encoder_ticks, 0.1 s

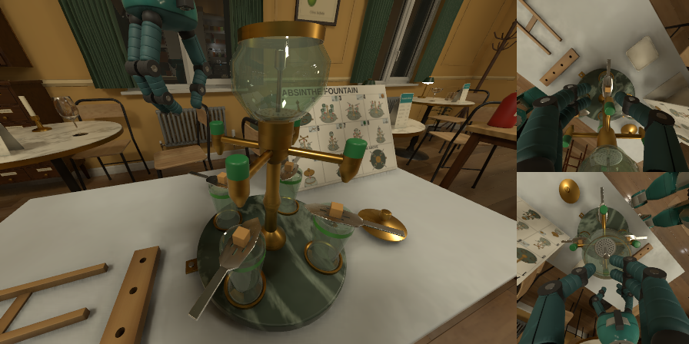R joints 118 44 -72 89 112 -99 -82, 438 -28 390, -2 0 -100, -91 41 2, 19, tips 0 -19 146, 12 17 147, -12 18 147. L joints 102 54 -75 98 -80 90 40, 478 122 265, 0 0 -100, 90 -43 0, 34, tips 0 26 145, 12 -25 147, -12 -25 147. Torso joints 467. Base. Head 1 30. Camera 198 2 301, 87 2 -50, 2 -100 0
3394,2543,1232,3064,3326,920,1120,19,0,-19,146,12,17,147,-12,18,147,3212,2664,1191,3159,1133,3069,2504,34,0,26,145,12,-25,147,-12,-25,147,467,0,0,2048,2059,2389

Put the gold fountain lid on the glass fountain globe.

3372,2580,1228,3066,3313,919,1079,39,0,-29,145,12,28,147,-12,28,147,3212,2663,1191,3157,1133,3069,2504,34,0,26,145,12,-25,147,-12,-25,147,467,0,0,2048,2061,2389
